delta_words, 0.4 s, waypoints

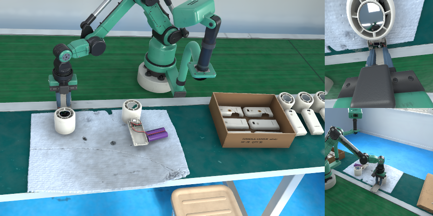R -185 784 879, 0 100 0, -96 0 -28, 17. Camera 833, 10 65 75, 99 -15 0

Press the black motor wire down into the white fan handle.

R right 1 up 13 near 4 cw 1 open 33
